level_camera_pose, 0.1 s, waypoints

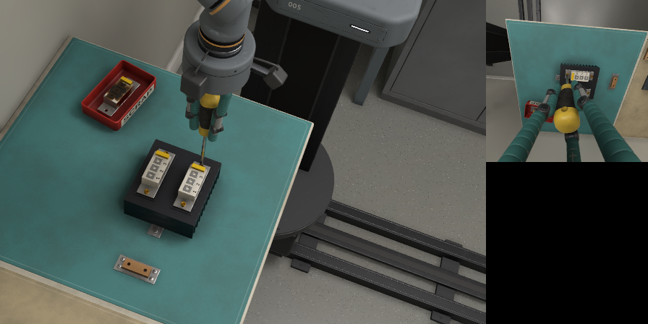R 62 876 646, 0 100 1, 47 1 -88, 28. Base. Camera 1915, 11 83 55, 99 -14 0
R516719412500600501547501412028 B500500500

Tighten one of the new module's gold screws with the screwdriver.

R515719412499600501568501426020 B500501500
